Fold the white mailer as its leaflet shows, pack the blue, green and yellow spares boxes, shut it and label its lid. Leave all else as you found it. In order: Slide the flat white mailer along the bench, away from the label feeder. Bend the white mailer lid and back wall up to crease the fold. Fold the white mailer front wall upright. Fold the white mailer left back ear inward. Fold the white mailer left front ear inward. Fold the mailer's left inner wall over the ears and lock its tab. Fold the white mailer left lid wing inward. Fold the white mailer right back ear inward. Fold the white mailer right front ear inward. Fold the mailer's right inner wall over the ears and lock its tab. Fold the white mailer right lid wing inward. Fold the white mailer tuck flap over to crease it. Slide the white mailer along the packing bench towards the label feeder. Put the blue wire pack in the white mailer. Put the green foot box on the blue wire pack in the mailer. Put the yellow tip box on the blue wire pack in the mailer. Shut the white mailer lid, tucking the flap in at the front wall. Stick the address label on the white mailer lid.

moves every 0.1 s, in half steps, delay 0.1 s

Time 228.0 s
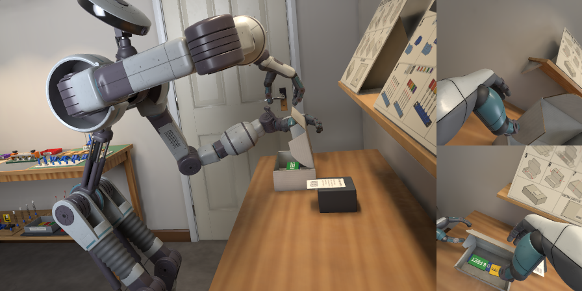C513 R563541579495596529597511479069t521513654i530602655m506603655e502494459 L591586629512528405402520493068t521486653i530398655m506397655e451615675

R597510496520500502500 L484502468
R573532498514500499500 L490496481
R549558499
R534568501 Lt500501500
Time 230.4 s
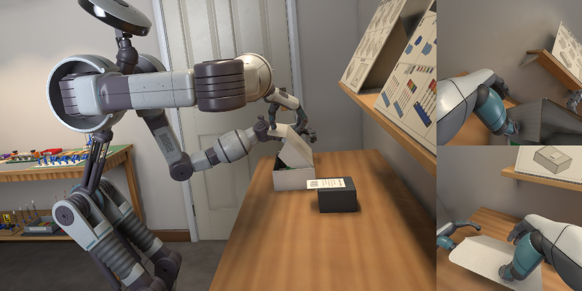C513 R557570586497592539597511481067t522514653i530602655m506603655e503515457 L582595625512527405402520493069t521487653i530398655m506397655e441619672

R478524506496500486500 L497510501
R484518504497500489500 L502502504499500502500
R489514503498500492500t499499500 L516492521501500505500
R492510502497500494500 L527484537503500511500
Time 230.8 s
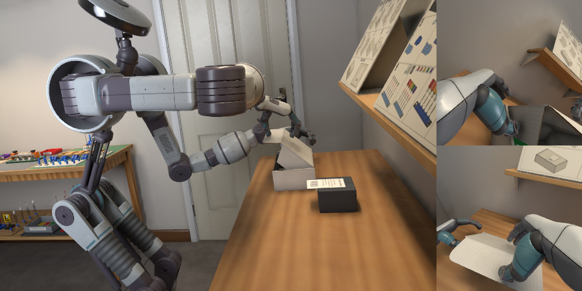C513 R553575586505593537598502481068t522514653i530602655m506603655e503517458 L582597626512527405402520493069t521487653i530398655m506397655e441619673

R494508503499500495500 L528486532504500521500
R494508503499500495500 L522496510504500533500e532468549
R495508501499500495500 L515500495506500538500
R496506500499500495500 L515498490506498538500
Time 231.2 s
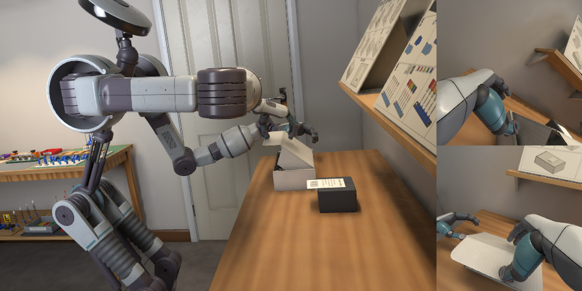C513 R552576587509593536598498481069t521513653i530602655m506603655e503518458 L587595630507531405400503494069t521487653i530398655m506397655e448612682

R496508500499500495500t499500501 L514500492507498539500
R495508501499500495500 L516502493507500539500
L516502493508500537500
L516502493507500539500
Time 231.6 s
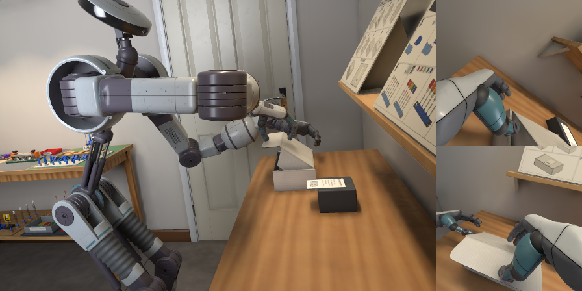C513 R551577587512593535598494481069t521513654i530602655m506603655e503520458 L589596629497536407403476494069t521487653i530398655m506397655e457604691

L514502492507498539500
L514502492506498538500
Rt499501500 L515504490507500536500
L515502490508500537500
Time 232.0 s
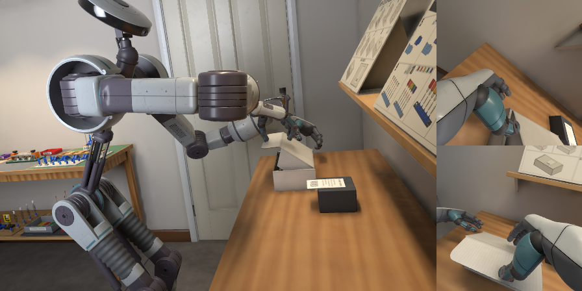C513 R551578587512593535598494481069t521513654i530602655m506603655e503520459 L591596627488537408413451492069t521487653i530398655m506397655e467597695

L515502490507500539500
R500502500t499501499 L515504490507500539500
L516504488506500538500
L516504488506500538500
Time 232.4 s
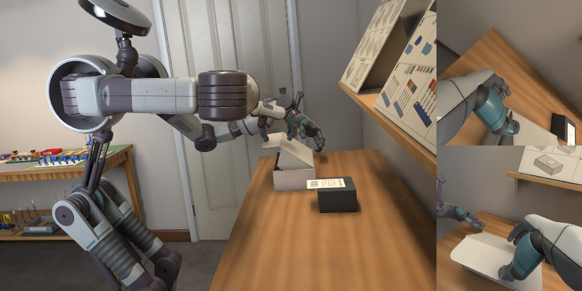C513 R551578587512593535598494481069t521513653i530602655m506603655e503520459 L594597625477537410430430489069t521487653i530398655m506397655e480589694

L516504488507500539500
L515504490508500537500
Rt499502500 L515504490508500537500
L516504488506500538500
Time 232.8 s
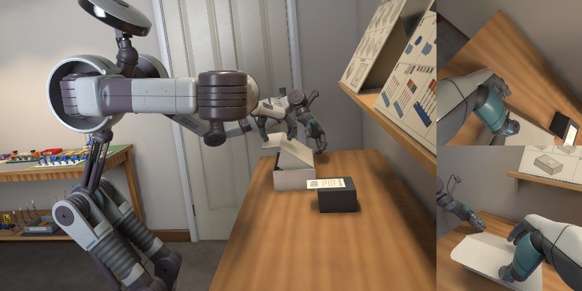C513 R551578587512593535598494481069t521513653i530602655m506603655e503520459 L597598623468533411451414485069t521487653i530398655m506397655e492584690

L516504488506500538500
L516506488506500538500e559462470
L515506490507500539500e559452479
L513504489508500537500e559446479
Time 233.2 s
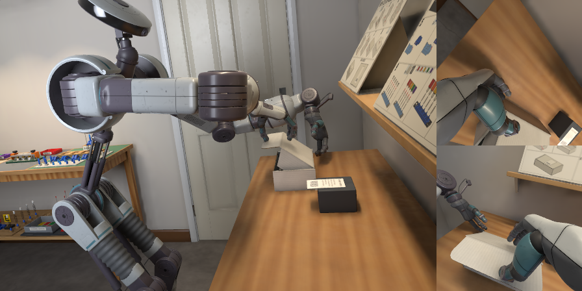C513 R551578587512593535598494481068t521514653i530602655m506603655e503520459 L599598620460526412476404482069t521487653i530398655m506397655e504576683

L512508484508500537500e555452472
L509506468505500535500e554454467
L501512438505500528500e541464473
Rt500501501 L493512408504500516500e531470483
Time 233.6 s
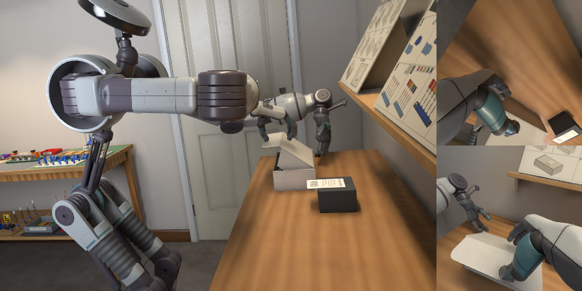C513 R551578587512593535598495481068t521514653i530602655m506603655e503520459 L601599616454518413502402478069t521487653i530398655m506397655e514567678

L484516391502500508500e518486485
L482514392501500503500e509506480
L480510410
Rt500500499 L478508427
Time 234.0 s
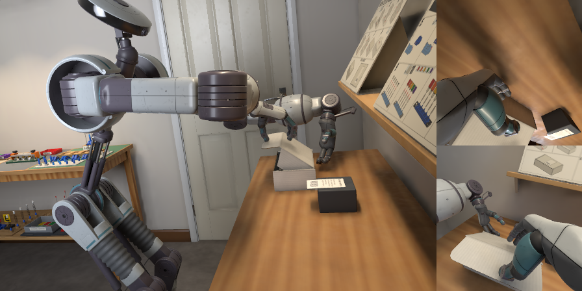C513 R551578587512593535598494481067t521515654i530602655m506603655e503520458 L598602595452517414507403476069t521487653i530398655m506397655e517567674

L477502448
L477500459
L486500476
Rt500499501
